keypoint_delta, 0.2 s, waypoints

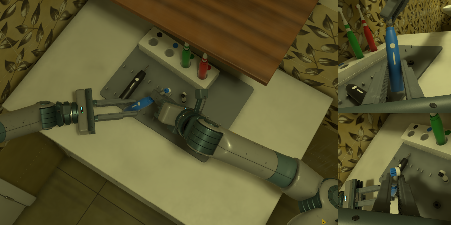R -34 1121 459, -45 61 65, 79 61 -3, 12. L -112 1214 459, 98 14 15, 13 10 -99, 26. Base. Camera 2109, 0 94 34, 100 0 0

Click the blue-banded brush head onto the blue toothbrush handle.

R491511503508509496489495497 L507497500497489526504494475 B500500500
